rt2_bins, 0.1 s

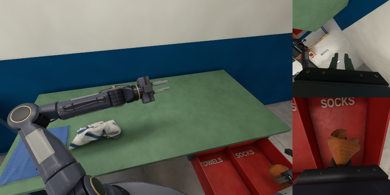R 331 -650 733, 0 0 -100, 38 -93 0, 17. L 511 3 1125, 49 -87 1, 65 37 66, 20. Base. Camera 53 12 1501, 69 12 -71, 17 -99 0

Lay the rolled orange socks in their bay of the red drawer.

0 128 128 112 128 128 128 221 128 128 128 128 128 128 210 128 128 128
